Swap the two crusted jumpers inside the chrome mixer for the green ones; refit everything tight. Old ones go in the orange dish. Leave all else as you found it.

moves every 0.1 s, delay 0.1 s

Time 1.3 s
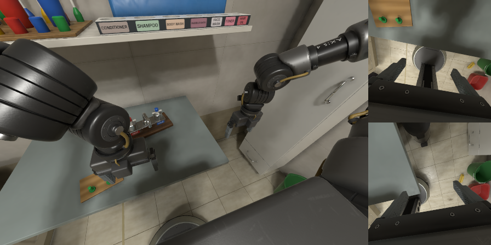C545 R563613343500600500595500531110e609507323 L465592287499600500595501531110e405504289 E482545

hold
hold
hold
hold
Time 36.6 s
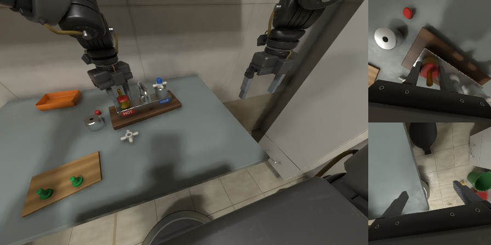C545 R563560343500600500595500531110e607482297 L444571346500600500563501578041e426486281 E482545

L500500500500453500500
L500499500500441500500
L500500500500441500500
L500500500500441500500
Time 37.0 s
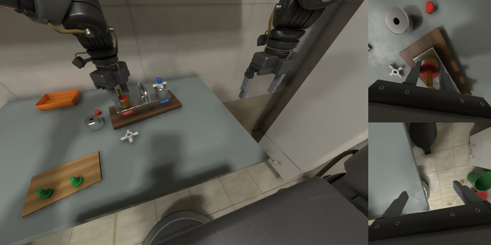C545 R563560343500600500595500531110e608482297 L444571346499600500505500600041e422490283 E482545

L500500500500441499500
L500500500500440499500
L500500500500441500500
L500500500500440500500e495507505
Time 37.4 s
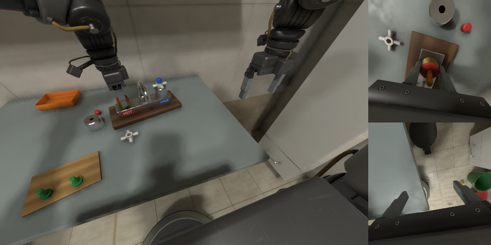C545 R563560343500600500595500531110e608482297 L444571346500600500438500578041e419493286 E482545

L500500500500441500500e498502501
L500500500500441500500e500499499
L500500500500440500500e500500500
L500500500500441499500e499500500
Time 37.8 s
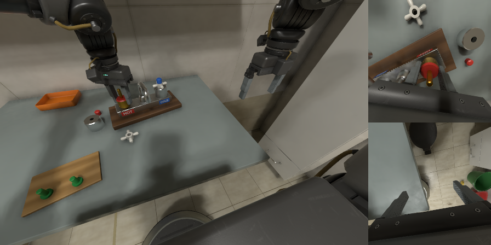C545 R563560343500600500595500531110e608482297 L444571346500600500400500506041e418495287 E482545

L500500500500442499500e500499499
L500500500500441499500
L500500500500440499500e498501501
L500500500500440499500e499499499
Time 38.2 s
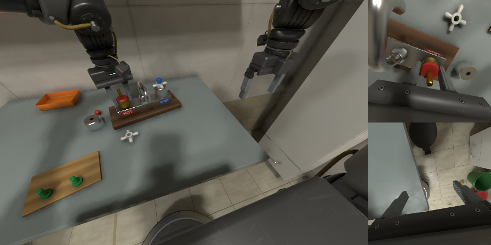C545 R563560343500600500595500531110e607482297 L444571346500600500428500431041e418495287 E482545

L500500500500440499500e500498499
L500500500500441499500e498500500
L500500500500442499500e498500500
L500500500500441500500e499500500
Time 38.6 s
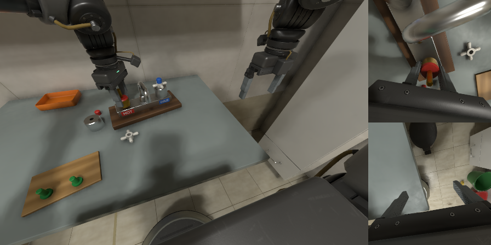C545 R563560343500600500595500531110e607482297 L444571346500600500503500400041e418495287 E482545

L500500500500440500500e499501501
L500500500500440500500e499501501
L500500500500440500500e500500499
L500500500500441499500e501498499
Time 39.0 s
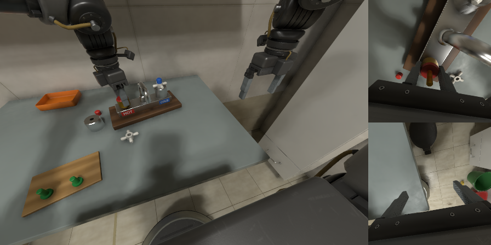C545 R563560343500600500595500531110e608482297 L444571346500600500576500435041e418495287 E482545

L500500500500444499500
L500500500500463499500e498502502
L500500500500489499511
L500500500500521500500
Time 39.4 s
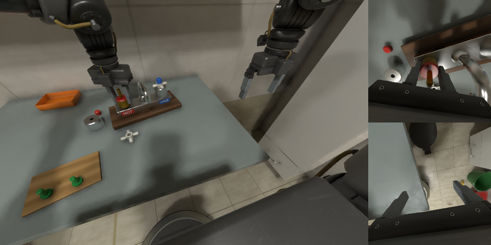C545 R563560343500600500595500531110e608482297 L444570346499600500600501503041e418495287 E482545

L500500500500545500500
L500500500500557500500e506489492
L500500500500559499500
L500499500500559500500
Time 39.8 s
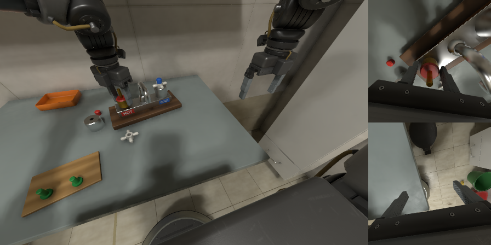C545 R563560343500600500595500531110e608482297 L444571346500600500589500454052e420493285 E482545

L500500500500559500500
L500500500500559500500e503496497
L500500500501558500500e500499499
L499500500501559500500e498501500
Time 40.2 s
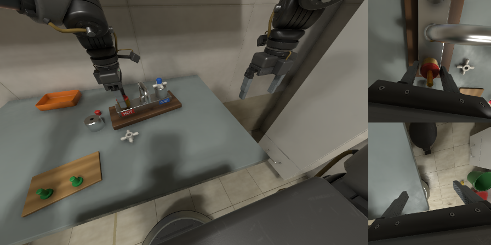C545 R563560343500600500595500531110e607482297 L444571346500600500526500403052e422490283 E482545

L499499500500559500500e500500500
L500499500500560500500e500500501
L500500500500560500500e500500500
L500501499501559500500e500500499
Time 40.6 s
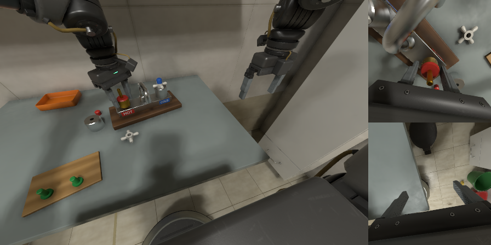C545 R563560343500600500595500531110e608482297 L444571346500600500437500422052e422490283 E482545

L500500500501559500500e501499499
L500499500501559500500e501500500
L500499500500560500500e500501501
L500500500500559500500e500501501
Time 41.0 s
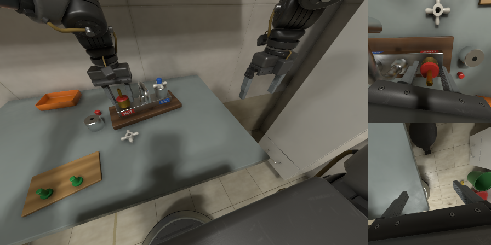C545 R563560343500600500595500531110e608482297 L444570346500600500401500484052e422489283 E482545

L500500500500559500500e501499500
L500500499501559500500e501498499
L500500499501559500500e500499499
L500500500501560500500e499501501
